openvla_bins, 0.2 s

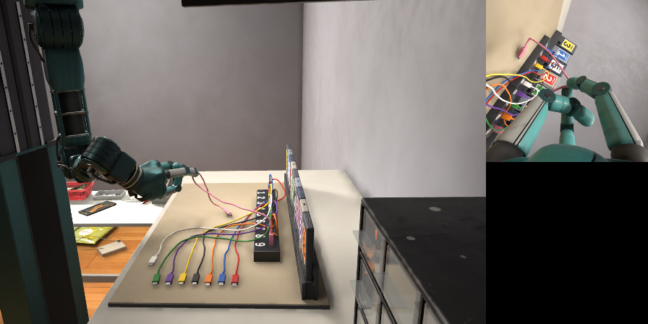R -134 34 970, 74 -9 67, 6 -98 -19, 15, tips 0 28 101, 7 4 151, -9 5 152. Base. Camera 436, -3 -96 -27

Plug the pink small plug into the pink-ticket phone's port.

116 141 129 123 129 134 1 128 128 129 128 128 128 128 128 128 128 128 128
